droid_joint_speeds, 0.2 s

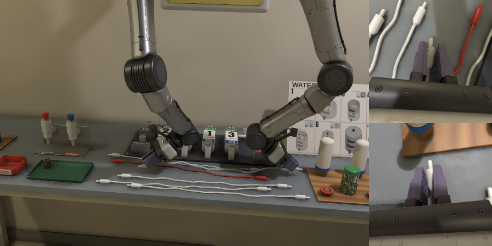R joints -10 27 -71 77 -16 -99 -14, 56 -306 34, 4 -80 -60, -100 -5 0, 12. L joints -32 -6 -18 71 -55 -89 -29, 2 208 34, -25 76 -60, 95 31 -1, 13. Torso joints 634. Base. Camera -1172 -33 678, 92 9 -38, 11 -99 2

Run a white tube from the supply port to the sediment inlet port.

[-0.05, 0.46, 0.02, 1.15, 0.30, -0.03, -0.11, 1.00, -0.50, 0.26, 0.06, 1.30, 0.50, 0.17, -0.67, 1.00, -0.006, 0.000, 0.000, 0.00]
